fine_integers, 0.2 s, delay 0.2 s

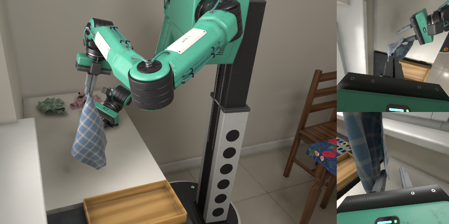R 511 143 955, 69 63 -37, 72 -67 21, 34. L 498 174 1141, 23 3 -97, -97 -12 -23, 2. Base. Camera 501 1206 1633, -24 -84 -49, -97 23 7
51143,14335,95499,-21145,-11052,-15685,3366,49834,17417,114105,-22123,19595,-2214,225,0,0,0

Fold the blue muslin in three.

51570,14632,95362,-21142,-11044,-15687,3366,49821,17426,114115,-22134,19580,-2207,27,1,-1,0
